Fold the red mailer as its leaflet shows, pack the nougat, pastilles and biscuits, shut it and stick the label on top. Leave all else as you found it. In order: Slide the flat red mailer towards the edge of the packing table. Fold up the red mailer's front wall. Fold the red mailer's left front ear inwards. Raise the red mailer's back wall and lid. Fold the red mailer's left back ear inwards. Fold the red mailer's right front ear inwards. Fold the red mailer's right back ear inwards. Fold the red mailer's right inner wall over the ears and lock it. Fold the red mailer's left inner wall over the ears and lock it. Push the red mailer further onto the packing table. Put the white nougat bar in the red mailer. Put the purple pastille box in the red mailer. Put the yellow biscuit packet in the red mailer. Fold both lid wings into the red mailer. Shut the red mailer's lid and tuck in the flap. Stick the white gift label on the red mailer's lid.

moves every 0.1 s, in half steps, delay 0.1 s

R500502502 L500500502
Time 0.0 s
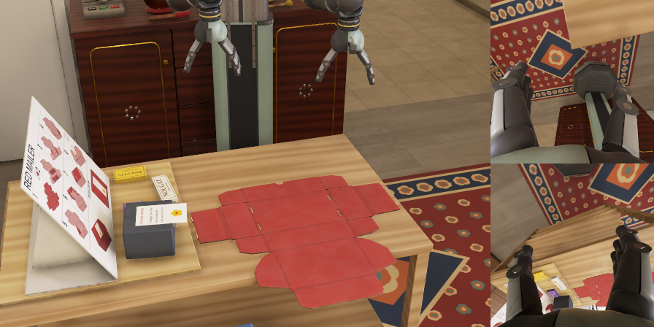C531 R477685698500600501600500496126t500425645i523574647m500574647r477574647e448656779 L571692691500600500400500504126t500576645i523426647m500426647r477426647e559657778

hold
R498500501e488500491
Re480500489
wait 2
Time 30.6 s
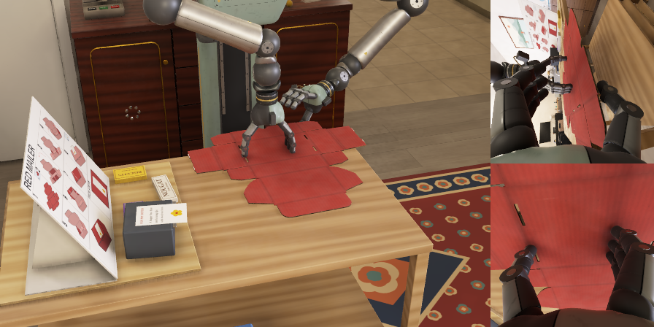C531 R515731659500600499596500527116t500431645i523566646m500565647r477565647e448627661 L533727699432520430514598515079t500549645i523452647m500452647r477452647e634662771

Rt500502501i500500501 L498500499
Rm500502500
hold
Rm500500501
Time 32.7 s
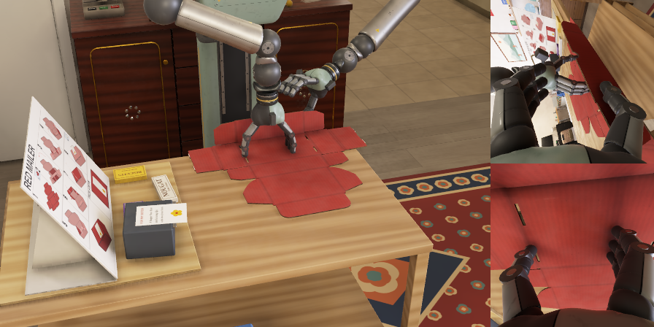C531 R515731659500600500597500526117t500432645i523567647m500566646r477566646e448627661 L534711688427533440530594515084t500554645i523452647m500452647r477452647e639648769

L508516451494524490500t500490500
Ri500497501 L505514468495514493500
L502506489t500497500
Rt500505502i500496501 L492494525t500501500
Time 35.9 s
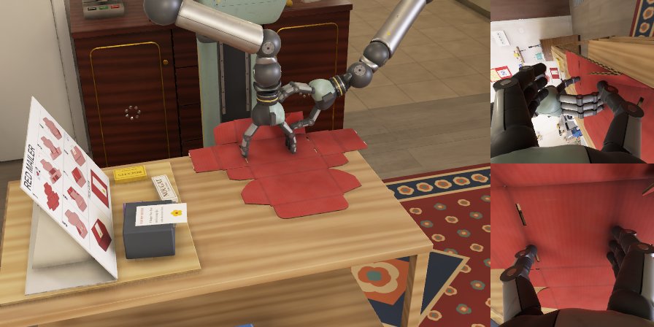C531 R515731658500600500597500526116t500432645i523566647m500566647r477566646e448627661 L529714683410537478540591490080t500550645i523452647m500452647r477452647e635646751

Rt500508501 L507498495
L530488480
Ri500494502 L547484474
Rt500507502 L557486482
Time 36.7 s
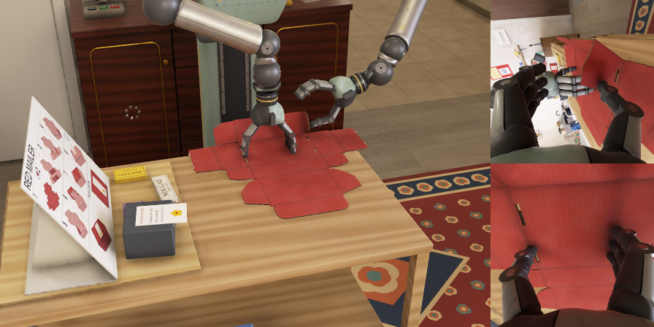C531 R515731658501600500596499526116t500433645i523566647m500566647r477566646e448627661 L546711681410537478540591490080t500550645i523452647m500452647r477452647e638642757

R498462508496500500500t500501500i500495500m500496500r500494500 L545474471
R500468512489500498500t500498499i500494499m500493499r500489500 L542472467
R499488518488500497500t500497498i500493498m500491499r500489499 L548480454502498504500t500502500i500497500m500497500r500497500
R501494519486500496500t500497499i500492499m500491500r500491500 L559492430504494514500e490506457
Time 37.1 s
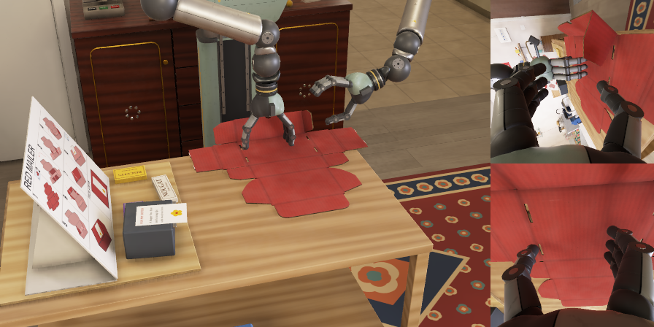C531 R515725660501600496596500527109t500434646i523560647m500560647r477560647e447624661 L556706674410537478540591491080t500550645i523452647m500452647r477452647e639640759

R502496517486502496500i500491499m500490500r500491500 L567502412506490522500t500502500
R500496516488502497500i500490500m500489500r500489500 L569508409508490523500
R501496519488502497500i500489500m500489500r500489500e511488502 L571512410508488523500t500501500
R501496519486500496500i500488500m500489500r500488500e511488502 L567514412506488522500
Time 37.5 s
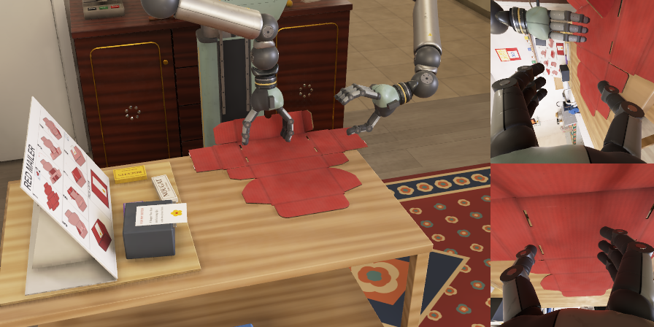C531 R515724663503599486597501525099t500431645i523548646m500548647r477548646e447623661 L572706655406524474525597498084t500551645i523449647m500450647r477450647e635644749

R499496518486500496500t500512501i500497500m500498500r500497500e511492502 L552534422504488521500t500498500i500503500m500502500r500502500
R495496516486502496500t500528501i500492500m500492500r500492500e511492502 L523566437504490516500t500495500i500501500
R493496517486502496500t500507499i500498500m500498500r500498500e512488503 L503570460505494512500t500499500m500501500r500501500
R489496515486502496500t500502499i500497500m500497500r500497500e514482504 L496538484501496505500t500499500i500501500m500501500r500501500
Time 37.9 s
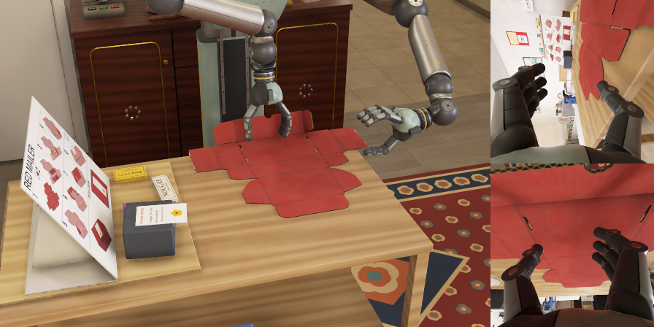C531 R515723667506597475597500525076t500446647i523539646m500540647r477539647e449621661 L581715639406511468511599503080t500549645i523451647m500451647r477451647e625659736

R486496515486502496500t500500499m500499500e516478505 Lt500493500i500504500m500504500r500504500
R486496515488502497500t500506499e518474506 Lt500501500i500500499m500501500r500501500
R486500515488500497500t500510499e516482505 Lt500496500i500502500m500503500r500503500
R487506511489500496500t500511500e516494505 Lt500503500i500499500m500499500r500499500
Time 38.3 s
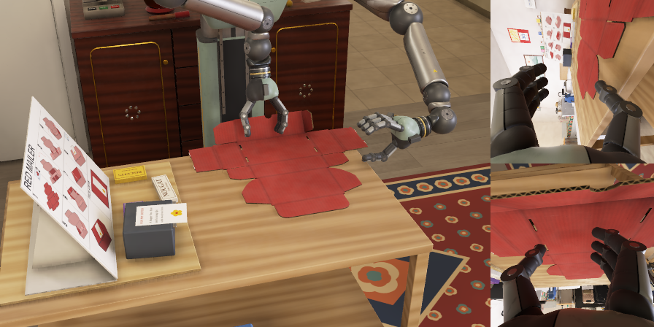C531 R513721670508593465597501523073t500448645i523538646m500539647r477538647e453617662 L581717638406510467510599503076t500547645i523452647m500453647r477453647e621663733

R489518510492502498500t500507500e515508502
R491534511t500505500
R495540509498500499500t500505500
R497536505t500510499i500495499m500494499r500495499
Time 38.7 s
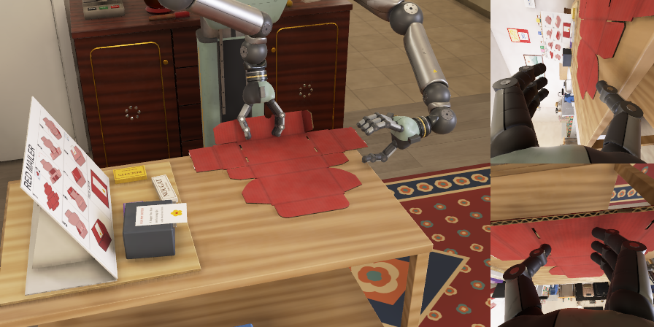C531 R511726671509592461597500523064t500457645i523538646m500538647r477538647e456618663 L581717638406510467510599503079t500549645i523452647m500452647r477452647e621663733

R498524503t500520497i500489499m500489499r500489499 L483500497
R496514502t500501500i500501501m500501500r500501500 L456500488
L436500483
Ri500505501 L429500482
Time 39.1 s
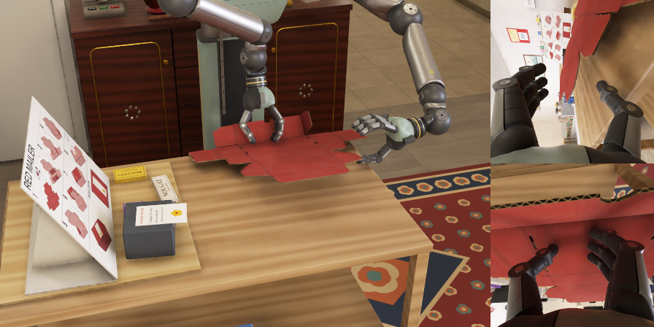C531 R511730672510591461597500523049t500467644i523535646m500534646r477534646e457623663 L575717636406510467510599503079t500549645i523452647m500452647r477452647e621664732

Ri500505501 L434502482
L434502482
Ri500505501 L432500481
Rt500499500 L432500481
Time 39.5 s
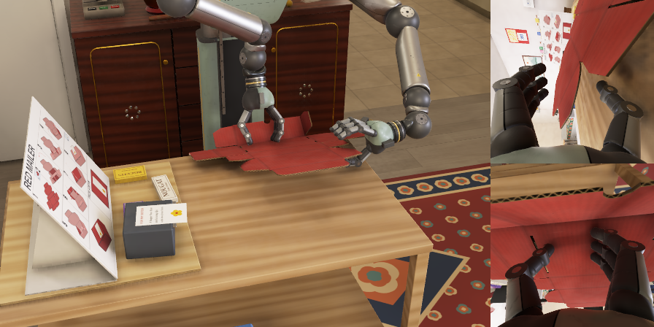C531 R511730672510591461597500523059t500461645i523536646m500538647r477538646e457623662 L560718632406510467510599503079t500549645i523452647m500452647r477452647e618665729

R498496499t500496500i500508501m500503500r500503500 L448500486
R501482494t500493500i500513500m500506500r500506500 L475500495
R503470490t500490500i500516499m500509500r500509500
R502466492t500489500i500513499m500511500r500511500
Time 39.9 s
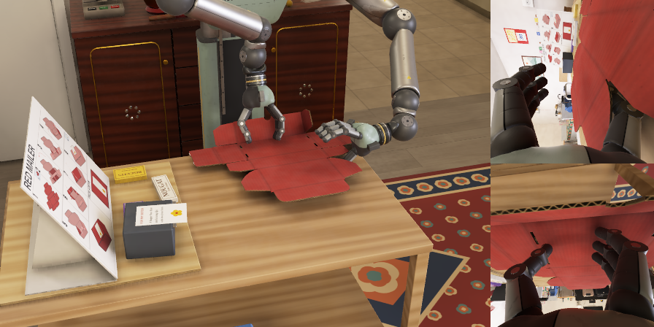C531 R511727671510591461597500523067t500457645i523545647m500542647r477542646e456621662 L552717629406510467510599503079t500549645i523452647m500452647r477452647e615666727

R503474483511500504500t500488500m500512500r500512500
R508490470532500509500t500488500i500506500m500512500r500512500
R514502460550500510500m500508500r500508500e461498496 L497502501
R518506457556500512500
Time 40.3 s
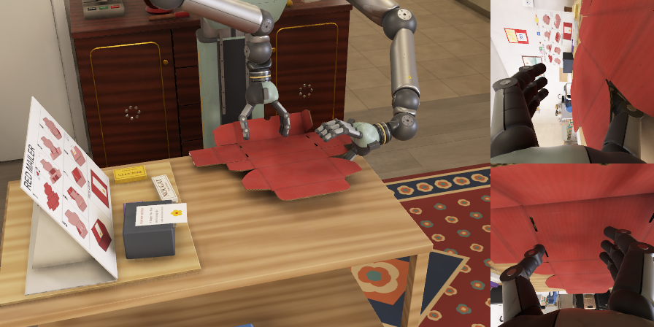C531 R513723666505597475597501523094t500444645i523557646m500556647r477556647e451618662 L552717630406510467510599503079t500549645i523452647m500452647r477452647e615666727

R516510468542500508500 Lt500501500
R508522491520500502500
R499530502
R496532502
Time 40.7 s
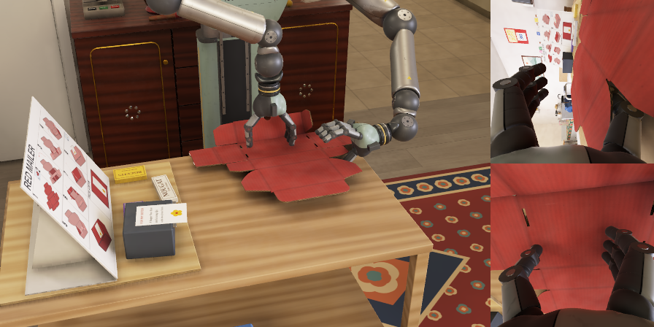C531 R516727661500600500597500523099t500441645i523558646m500558647r477558647e450620662 L552718629406510467510599503080t500550645i523452647m500452647r477452647e615666727

R497528501
R497528501 Lt500499500
R496526502
Lt500497500
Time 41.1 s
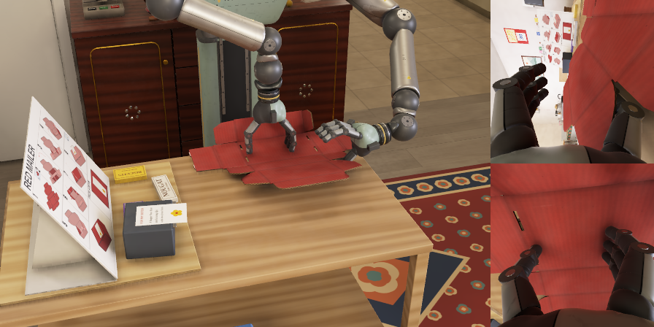C531 R516731661500600500597500523100t500440645i523558646m500558647r477558646e450624661 L552718630406510467510599503082t500552645i523452647m500452647r477452647e615666727

R495518501
Lt500496500
hold
L497494510490504497500t500495500
Rm500501500 L493486528474512489500
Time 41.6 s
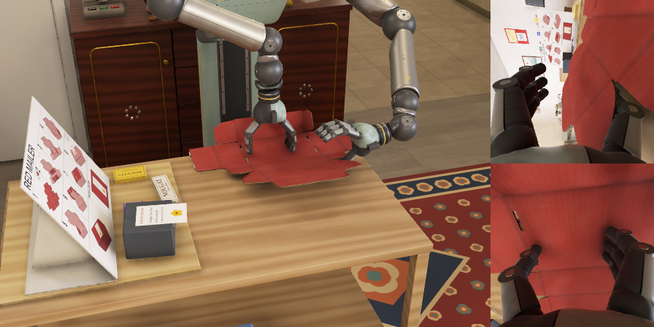C531 R516731661500600500597500523100t500440645i523558646m500558646r477558646e450624661 L552718630406510467510599503082t500552645i523452647m500452647r477452647e615667727

L491484543462518485500t500495500
Ri500501501 L492484549460522486500
L491486551458522485500
L489490554460522481500
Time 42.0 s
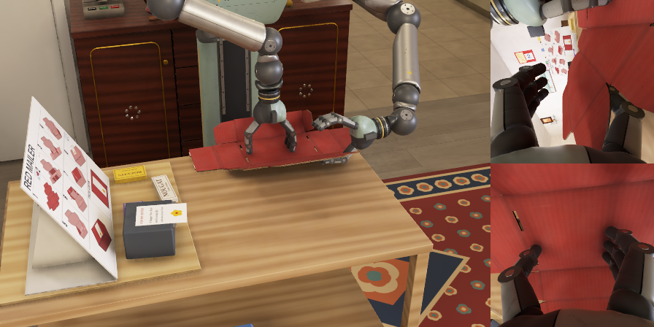C531 R516731661500600500597500523100t500440645i523558646m500558646r477558646e451624661 L551714637404511476517596477080t500550645i523452647m500452647r477452647e619662728

R495518501 L489494558464524479500t500495501
L492496562465526477500
L493502563468526479500e516436496
Rt500501501 L493506563472528481500
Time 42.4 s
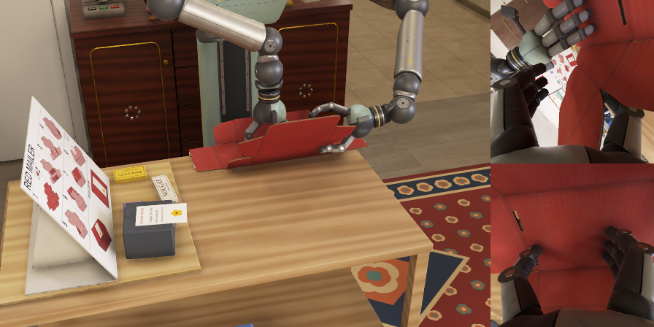C531 R516731661500600500597500523100t500440645i523558647m500558646r477558646e450624661 L549712649403520488524581446080t500550645i523452647m500452647r477452647e624651729

L493510563477526484500t500495500
L492512558483520490500
L494512543490514494500
hold
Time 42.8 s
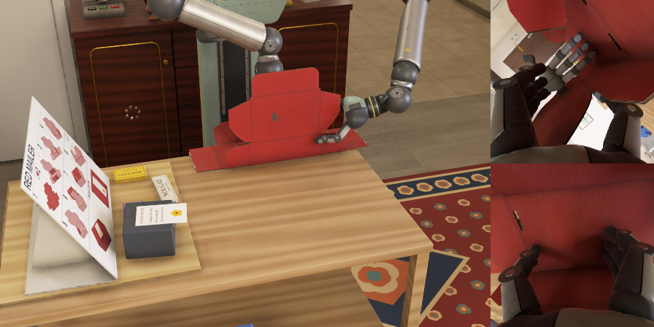C531 R516731661500600500597500524100t500440645i523558647m500558646r477558646e451624661 L548713661404529500520566427079t500549645i523452647m500452647r477452647e626640729

L504506500511496497500
L516502477528486500500
L528502463539480500500
L534504462543478502500t500497500
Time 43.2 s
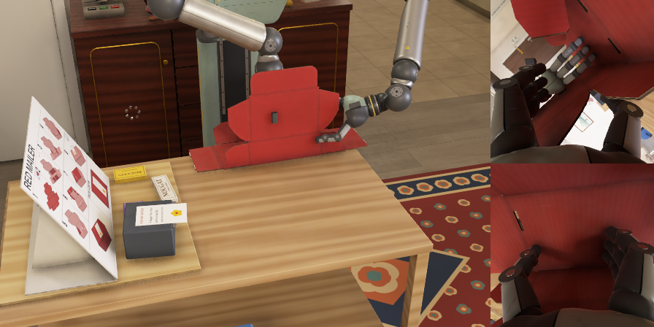C531 R516731661500600500597500524100t500440645i523558647m500559646r477558646e451624661 L549713661405531499523569431078t500548645i523452647m500452647r477452647e626640729

L539506465541474501500
L541512469539472500500t500499500
L543516470537470501500
L542524471533468499500
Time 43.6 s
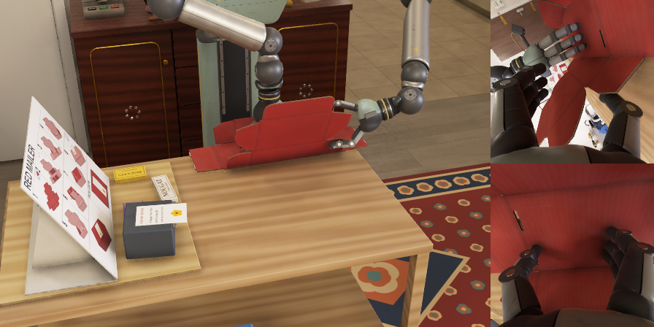C531 R516731661500600500597500524100t500440645i523558647m500559646r477558646e451624661 L557714653405531491532586460077t500547645i523452647m500452647r477452647e626644730

Ri500501500 L532520477524474498500t500500499
L513512489t500502500
hold
L498502499
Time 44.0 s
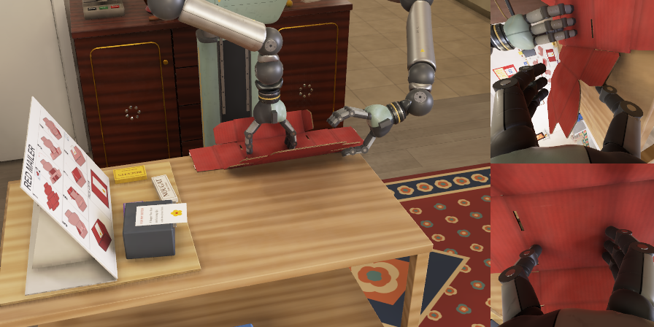C531 R516731661500600500597500524101t500440645i523558647m500559646r477558646e451624661 L564718648408534481537591482077t500547645i523452647m500452647r477452647e627647733

Rm500499500
L493498508503494499500t500501500
Rr500499500 L486494520510482499500
L482488531515476502500
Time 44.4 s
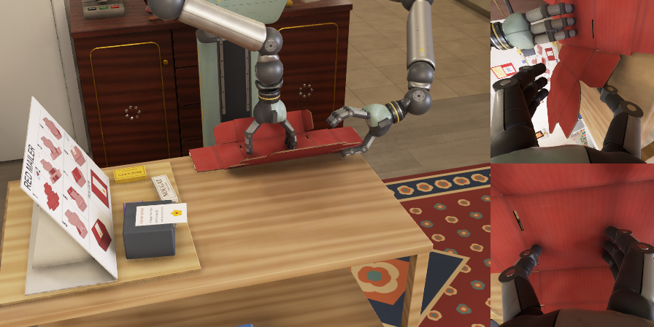C531 R516731661500600500597500524100t500440645i523558646m500558646r477558646e451624661 L563717649409535478538591484079t500549645i523452647m500452647r477452647e628647734

L479482536517480507500
L475476532518486513500e518496541
L468472523520490517500e511496525
L461474512520492517500
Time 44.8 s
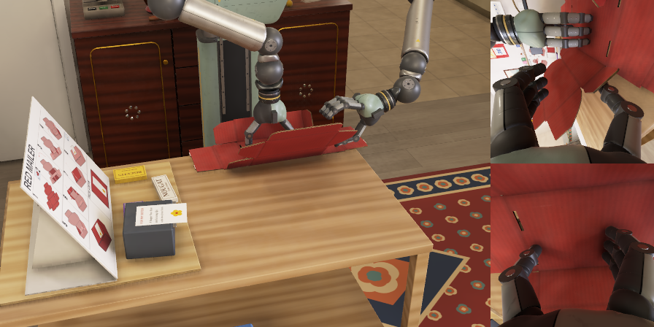C531 R516731661500600500597500524100t500440645i523558646m500558646r477558646e451624661 L559713655410532470533594502080t500550645i523452647m500452647r477452647e633646745

Rm500499501 L456480500520492517500
L450488490517494515500
L445498484508498509500
L448510479t500498500
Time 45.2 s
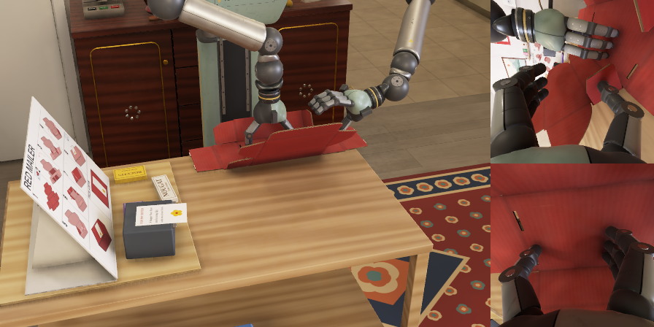C531 R516731661500600500597500524100t500440645i523558646m500558647r477558646e451624661 L549709655409526470522596516081t500551645i523452647m500452647r477452647e633648745

L454520476
L465526473
L474530473
L482524480
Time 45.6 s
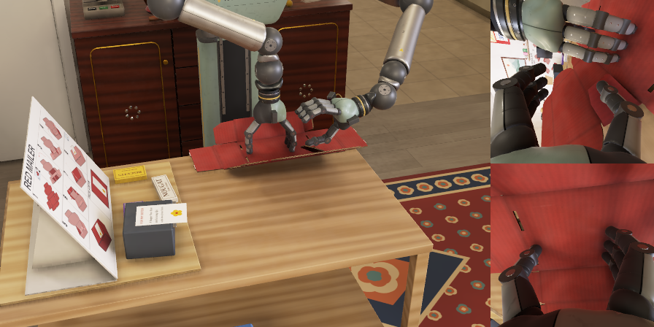C531 R516731661500600500597500524100t500440645i523558647m500558647r477558646e451624661 L541712649408526470522596516079t500549645i523452647m500452647r477452647e629652738

L490512489
Rm500498500 L506496506500498500500
L520476525
L535470535e529466538
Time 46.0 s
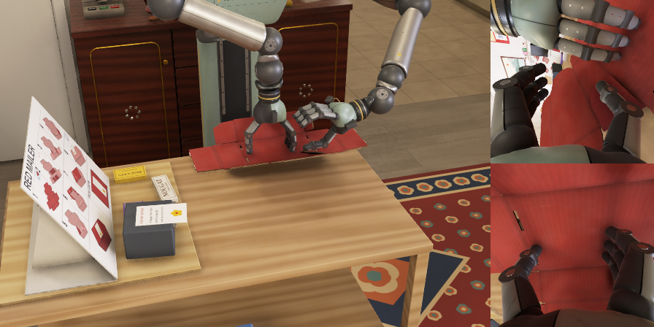C531 R516731661500600500597500524100t500440645i523558646m500558647r477558646e451624661 L540713649408526469521596517079t500549645i523452647m500452647r477452647e627654736

Ri500501501 L546476532t500501500
L555488525
L559500518
R495506501t500498500i500505500m500502500r500503500 L545496515504502489500t500503500i500497500m500497500r500497500
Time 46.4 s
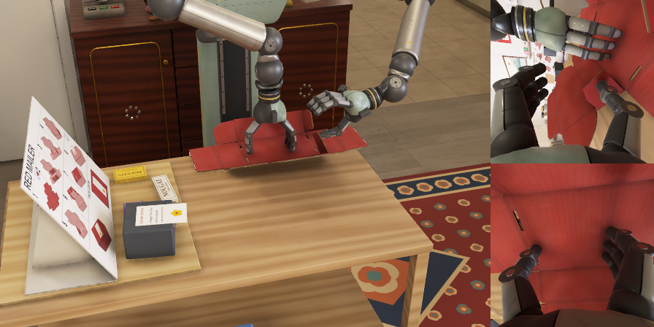C531 R516731661500600500597500524099t500440645i523558647m500557647r477558646e451624661 L551709655409526469521596517079t500549645i523452647m500452647r477452647e633648745

R495486501m500503500 L518480517508504470500
R490462501499500497500t500504500i500497500m500496500r500495500 L497466521510506455500i500498500
R481442501499500495500t500506500i500496500r500495500e465456500 L488464528512506447500
R459440499500498488500i500496500r500495500 L481472528515506446500t500503500i500497500m500497500r500497500
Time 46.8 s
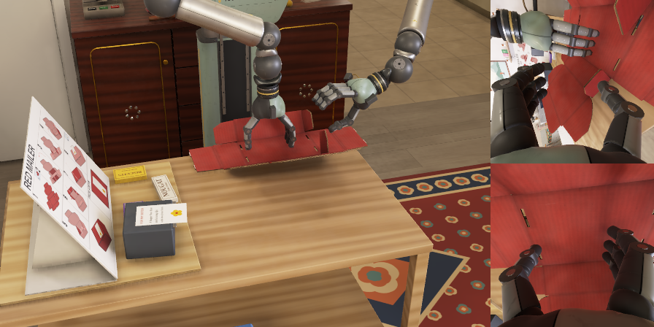C531 R515726661501600500597499524098t500441645i523559647m500557647r477557646e448622661 L556705659417549473544587521084t500551645i523450647m500450647r477450647e636638748

R428444497504494477500i500496500r500497500 L471480527514508444500t500503500e481426449
R408456500506492466500t500501500i500496500m500496500r500496500e322480524 L457488521516508440500
R405472512505492459500t500501500i500496500e312500545 L449494519515506442500
R410482524507492456500t500502500i500496500e310520568 L449500519513506445500t500497500i500501500m500501500r500501500
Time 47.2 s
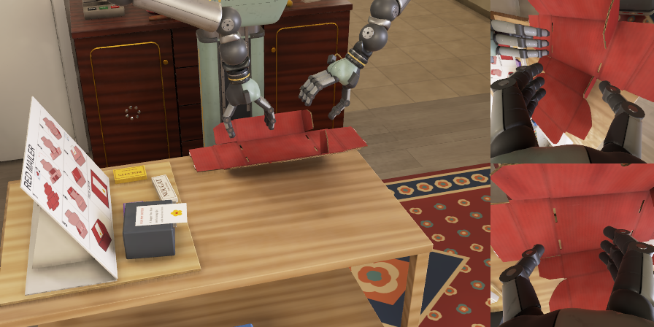C531 R500714661520598503594480527090t500445645i523555647m500552646r477552646e422615664 L550701664444581484577558526089t500554645i523447647m500447647r477447647e633623739

R414488533509494452500t500499500i500501500m500499500e319530592 L451506516514506448500t500496500i500504500m500504500r500504500
R416494537508494451500t500505500i500497500m500496500r500496500 L454512512512506451500
R417502540507492448500t500502500m500497500r500497500 L450520503511506453500t500496500i500505500m500504500r500504500
R416512546509490441500t500505500i500496500 L440532495513504454500t500498500i500505500m500504500r500504500
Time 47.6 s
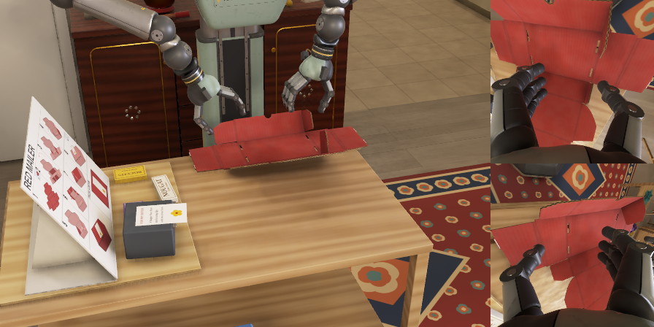C531 R482711668553584511579447530085t500446645i523552647m500549646r477550646e382621683 L540703667478597494594523526082t500551645i523451647m500451647r477451647e616611717

R427524550509490436500t500504500i500498500m500497500r500497500 L442556492510504462500t500498500i500505500m500504500r500504500
R450538554509492436500t500512500i500495500m500493500r500493500 L460590493505502480500t500498500m500504500r500504500e405532440
R484542551508492447500t500501500i500498500m500501500r500499500 L485600498t500497500
R519536539505494464500m500502500r500502500 L502582501t500501500m500500499r500500499
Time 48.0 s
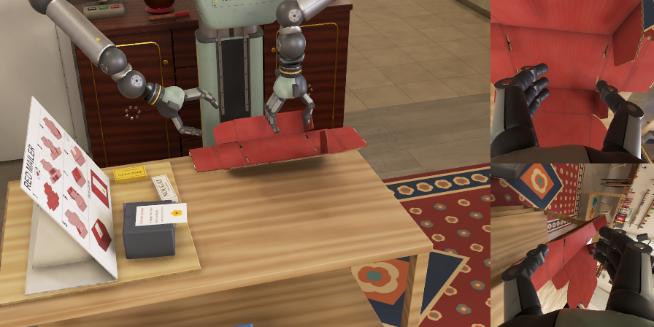C531 R469716679584550520544415528073t500453645i523548647m500545646r477545646e362633708 L530717666501600500597499525076t500549645i523455647m500455647r477455647e589611699

R546530524503498479500 L505556503t500496500i500503500m500503500r500502500
R560526516 L502538504t500500499i500501500m500501500r500501500
R552518510499500497500 L498530503t500499500
R530510504 L499528502t500499500i500499500
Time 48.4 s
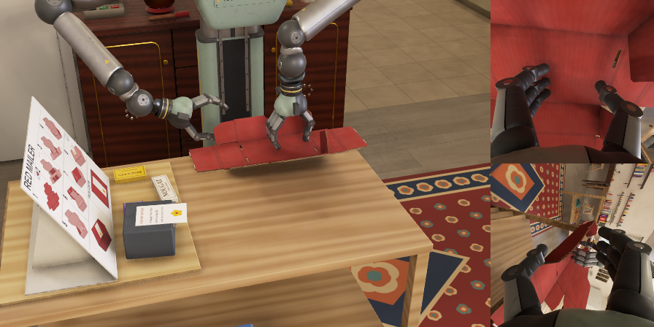C531 R480722684590537523531409527079t500451645i523548647m500547646r477548646e367639702 L531728666500600500597500525073t500547645i523457647m500457647r477456647e587620696

L501522503
L502514504m500499500r500499500
L502514504501500498500i500498500
hold
